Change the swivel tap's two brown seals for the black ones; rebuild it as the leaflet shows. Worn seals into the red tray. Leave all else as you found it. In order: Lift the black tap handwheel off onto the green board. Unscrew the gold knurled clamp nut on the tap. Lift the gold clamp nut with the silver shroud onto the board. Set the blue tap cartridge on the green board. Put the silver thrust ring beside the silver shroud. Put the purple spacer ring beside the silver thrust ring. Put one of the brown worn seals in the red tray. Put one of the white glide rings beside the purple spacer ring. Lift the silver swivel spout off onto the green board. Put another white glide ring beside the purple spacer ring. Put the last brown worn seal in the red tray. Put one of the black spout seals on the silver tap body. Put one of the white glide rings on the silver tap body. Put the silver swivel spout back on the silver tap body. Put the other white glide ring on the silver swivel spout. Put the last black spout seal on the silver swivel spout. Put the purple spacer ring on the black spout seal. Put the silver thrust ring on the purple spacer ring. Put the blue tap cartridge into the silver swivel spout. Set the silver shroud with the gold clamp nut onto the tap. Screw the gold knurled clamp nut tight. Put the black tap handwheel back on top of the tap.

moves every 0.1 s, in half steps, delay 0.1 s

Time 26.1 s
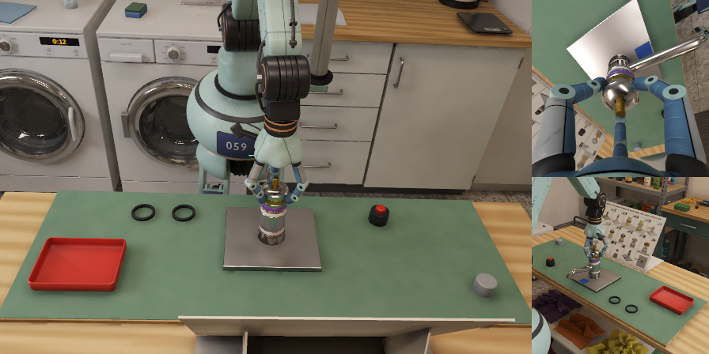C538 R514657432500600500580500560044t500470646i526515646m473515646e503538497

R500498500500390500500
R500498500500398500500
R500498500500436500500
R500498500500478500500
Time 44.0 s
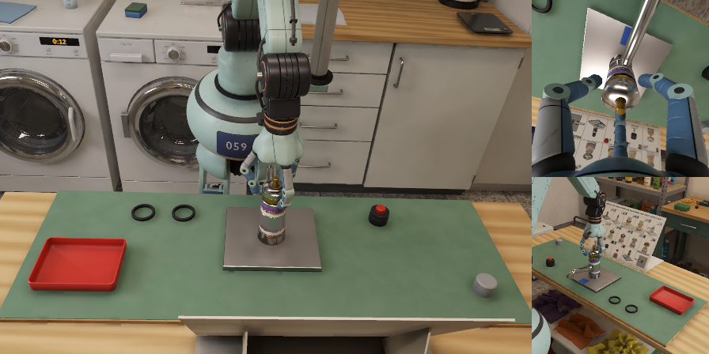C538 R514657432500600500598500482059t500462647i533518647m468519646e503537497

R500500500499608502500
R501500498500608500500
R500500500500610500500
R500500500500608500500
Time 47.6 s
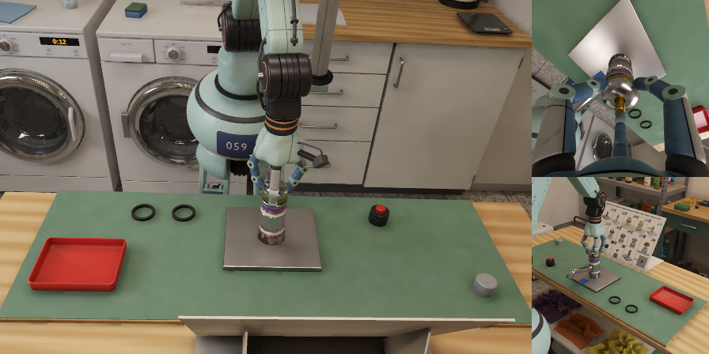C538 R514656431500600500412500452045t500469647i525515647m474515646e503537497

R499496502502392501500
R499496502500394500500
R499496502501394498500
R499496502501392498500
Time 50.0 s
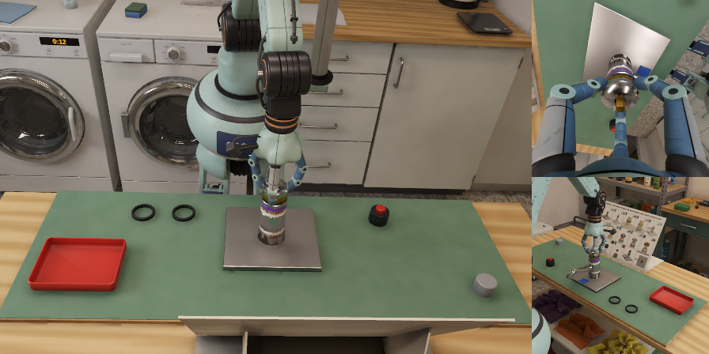C538 R514656432500600500516500599044t500469647i526515647m474516646e503537498

R500480500
R500460500
R500444500500502500500
R496440501500508500500
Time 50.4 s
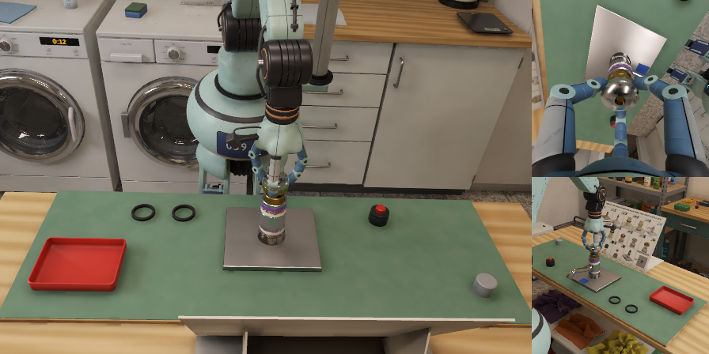C538 R514649432500600500517500599044t500469647i526515647m474516646e503535500

R492448499500514500500
R478468497502524501500
R462492494502532501500
R456508492500536500500
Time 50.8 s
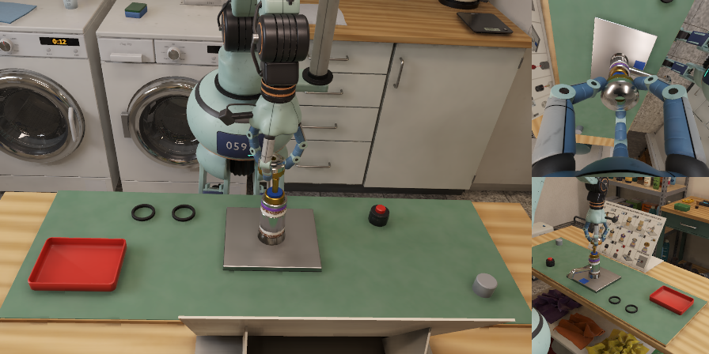C538 R511640431500600500531500595044t500469647i526515647m474516646e501533505

R456516492500536500500
R458520492500536500500
R460522493499536502500
R460522495499536502500
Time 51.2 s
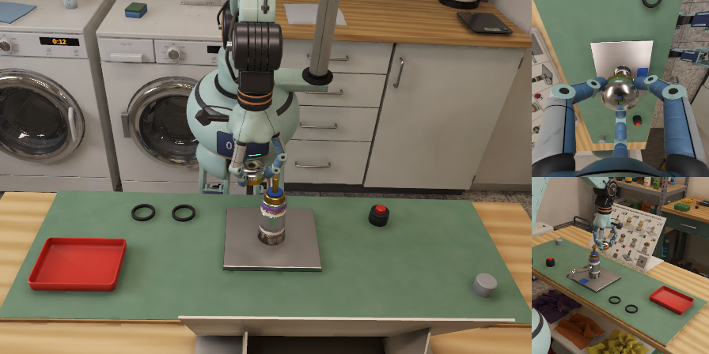C538 R501644429501600500556500583044t500469647i526515647m474516646e499534503

R460524495500536500500i481487491m516488493
R460524493500536500500
R460524493499536502500
R460524493499534502500
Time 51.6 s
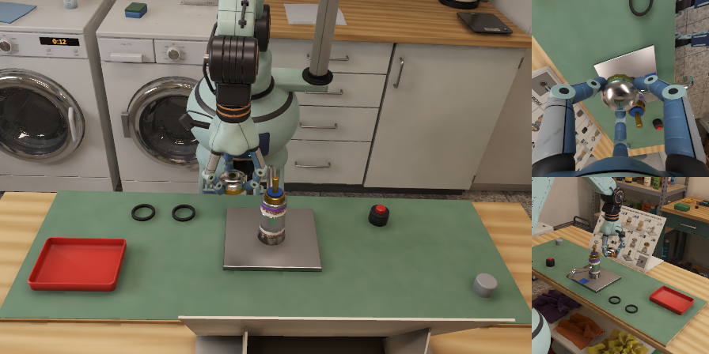C538 R492649428500600500576499565044t500469647i526515647m474515646e496536499

R460524493500534500500
R462524494500536500500
R462526494499536502500
R462526494499536502500
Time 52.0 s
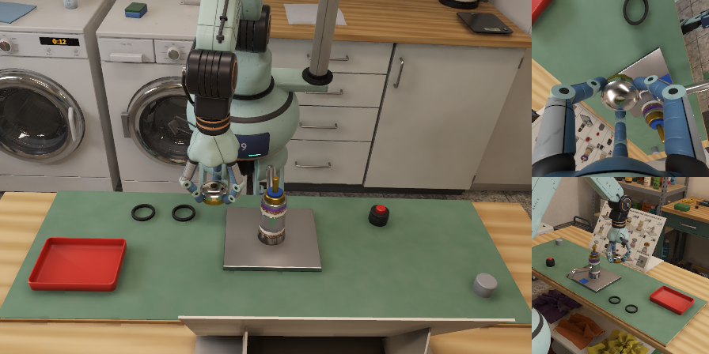C538 R483655427500600500591499541044t500469647i526515647m474515646e493538495

R464528494500536500500
R465530492500536500500
R466532493499536502500
R472534495499536502500
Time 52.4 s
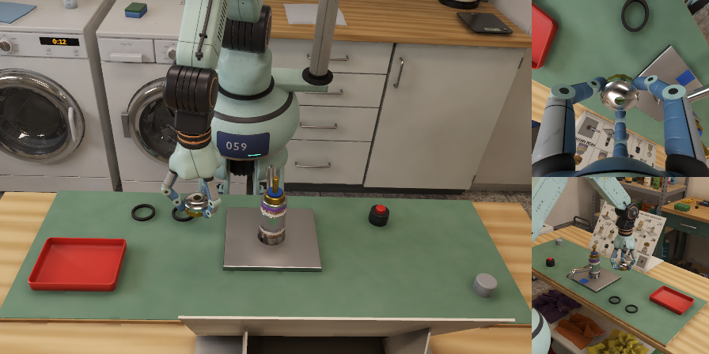C538 R475662425500600501599500515044t500469647i526515647m474515646e489542491

R476538496500536500500
R476540496500534500500
R478542497499534502500
R484544499499536502500
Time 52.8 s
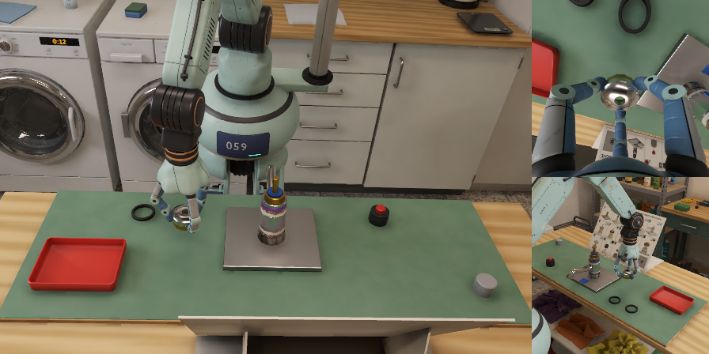C538 R470671424500600501599500488044t500469647i526515647m474515646e486547485

R488544498497536501500
R491544497498536499500
R494544498500534500500
R496538499500526500500
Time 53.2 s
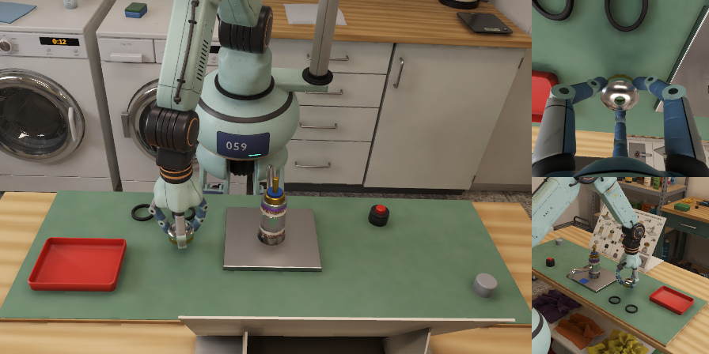C538 R467681424500600500592500461044t500469647i526515647m474515646e483552480

R500528500500518500500
R499520502
R502512501
hold
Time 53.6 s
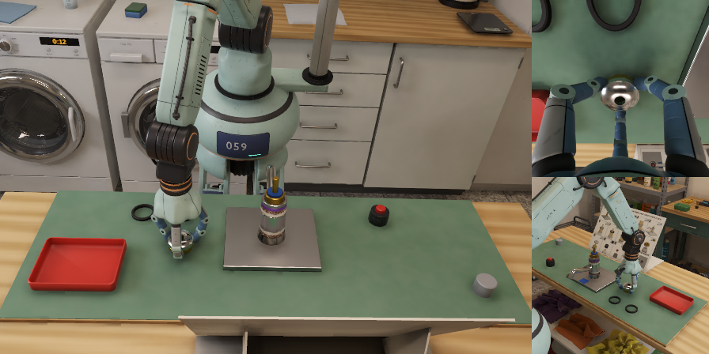C538 R467687424500600500587500451044t500469647i526515647m474515646e482556477

R500500500
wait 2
R500500500t500512496i486490494m512491495
Rt500504499i495496499m504497499
Rt500499500i501501500m499501500
Rt500497500i503502500m497502500
Rt500496500i504503500m496503500
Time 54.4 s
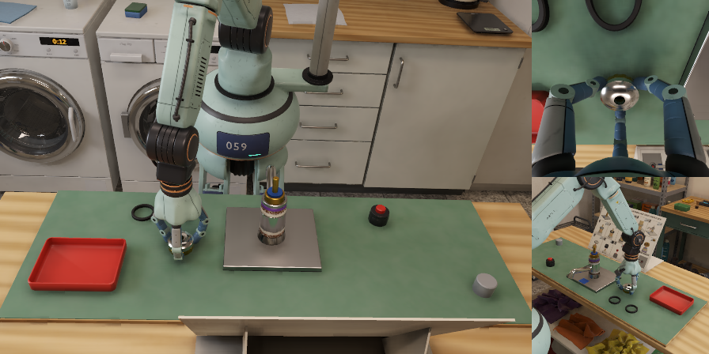C538 R467687424500600500587500451047t500468647i527515647m473515646e482556476

Rt500494500i507504500m494503500
Rt500496500i505503500m496502500
Ri503501500
hold
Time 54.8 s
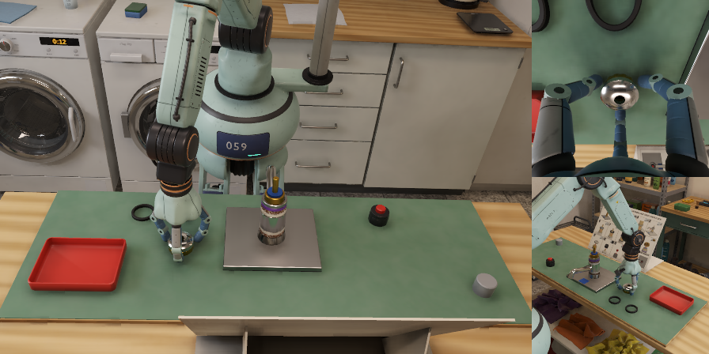C538 R467687424500600500587500451059t500462647i533519647m468519646e482556476

hold
hold
R500492500
R500482500
R499472502
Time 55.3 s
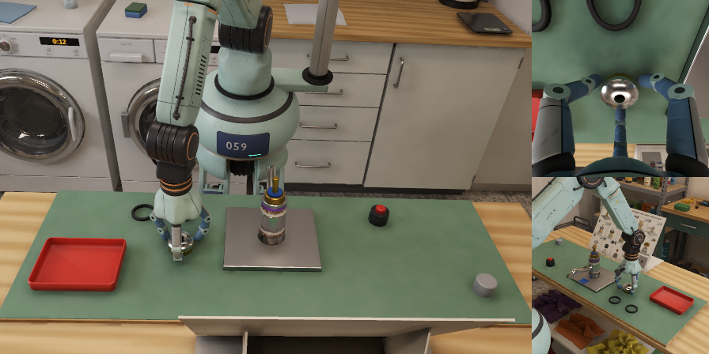C538 R467686424500600500587500451060t500462647i533519647m467519646e482556477

R500466500
R500468500
R500476500
R500488500
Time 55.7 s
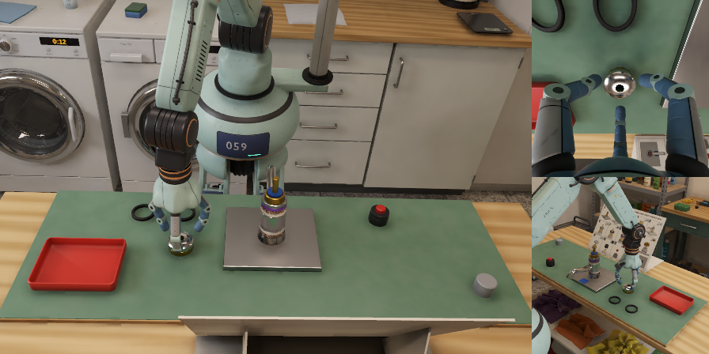C538 R467679424500600500587500451060t500462647i533519647m467519646e483552480

hold
hold
hold
R500486500t500513500i489494500m510494501
R502470501
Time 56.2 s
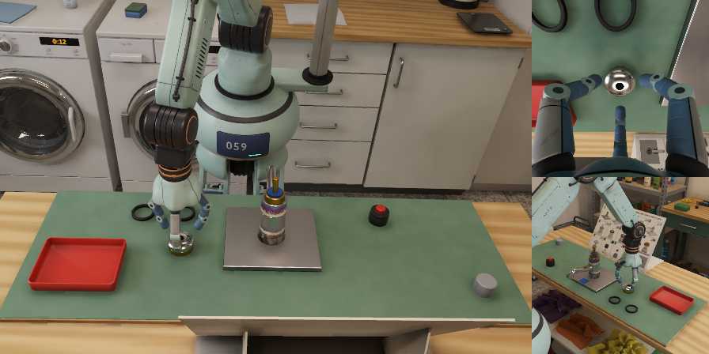C538 R467678424500600500587500451060t500462647i533519647m467519646e483551481

R511448504t500513500i489494500m510494500
R521430505t500504499i496498499m504498499
R538422506t500508497i490494496m510494496
R554426510t500504499i496498499m504498499
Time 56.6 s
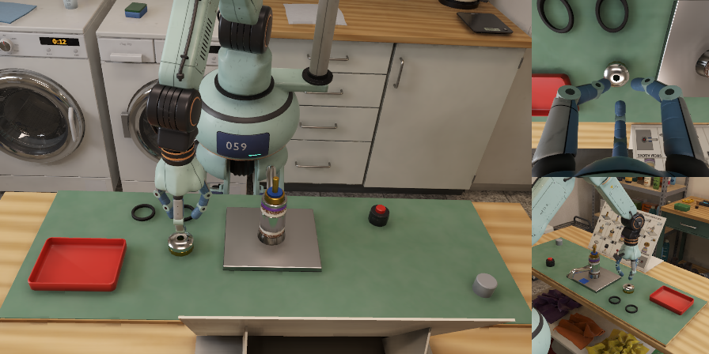C538 R469667424500600500587500451035t500476647i522513647m477513647e486545487

R570432513t500508497i490494496m510494496
R578442513t500497501i503502501m498501501
R583448515500502500500t500503499i496498498m505497498
R586452514t500496503i504503503m496502503
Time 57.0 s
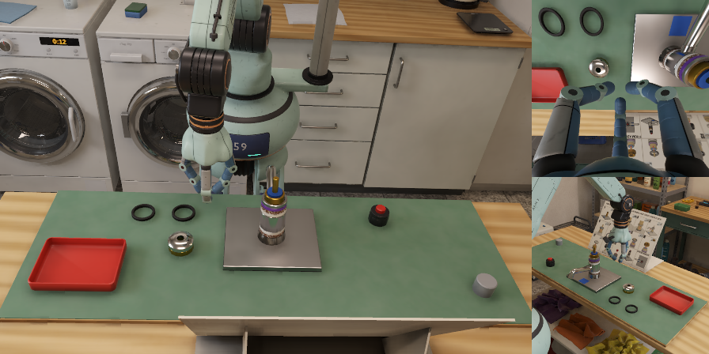C538 R484652427500600500587500451019t500482644i515508644m485509644e493538496

R588456515t500498501m497502502
R586460514
R580470514t500499500
R570486513i501500500
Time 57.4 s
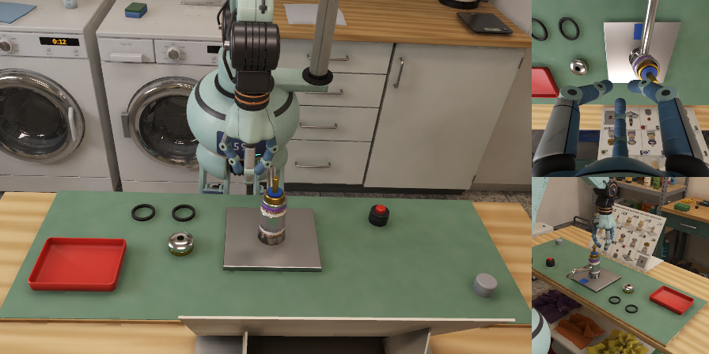C538 R503642430500600500587500450027t500478646i518511647m482510646e499533504

R548512508
R524534504
R508544501
R503542499
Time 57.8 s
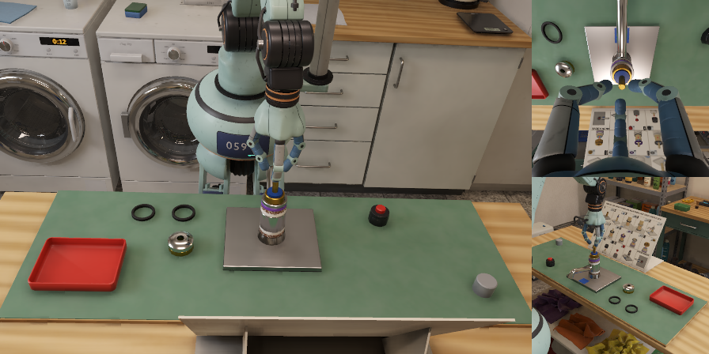C538 R514644432500600500587500450028t500478646i519511647m481511646e502533504

R500532500
R499522502
R500508500
hold
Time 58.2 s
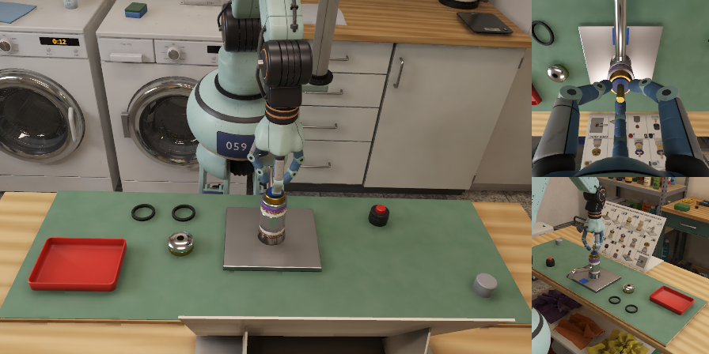C538 R514651432500600500587500450028t500478646i519511647m481511646e503535500

R500500500
hold
Rt500504500i495497500m504498500
hold
Rt500504500m504498500
Rt500504500i495497500m504497500
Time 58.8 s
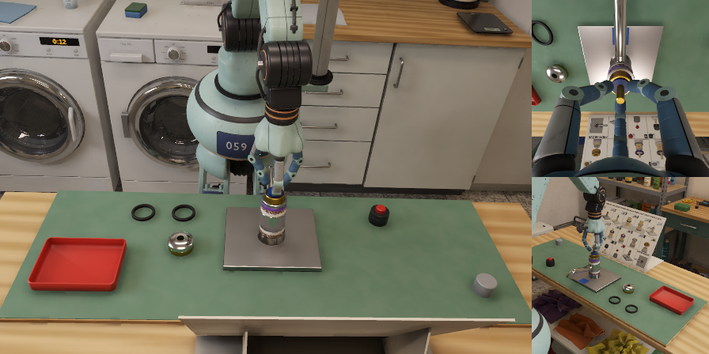C538 R514652432500600500587500450022t500481646i516509647m483510647e503536500

Rt500504500i495497500m504497500
Rt500504500i495497500m504497500
Rt500504500i495497500m505498500
Rt500504500i495497500m503499500
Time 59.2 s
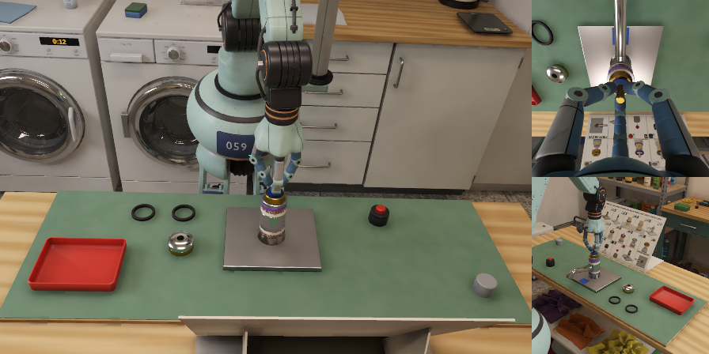C538 R514652432500600500587500450012t500486646i511506647m487507647e503536500

Rt500504500i499500499m500500499
Rt500503498i494497496m506497496
Rt500508495i486492491m514492492
Rt500512493i480488487m520489488
